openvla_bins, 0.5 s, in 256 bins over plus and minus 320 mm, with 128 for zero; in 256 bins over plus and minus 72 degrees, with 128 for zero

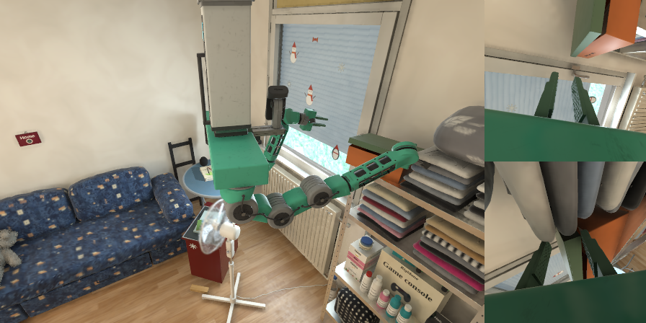R 772 -22 1198, 57 3 82, -26 95 14, 54. L 463 -215 1411, 97 8 25, -19 87 45, 25. Base. Camera 2196, -2 -87 -49

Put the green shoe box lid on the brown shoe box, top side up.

128 138 134 128 128 128 132 128 128 128 128 128 128 61 128 128 128
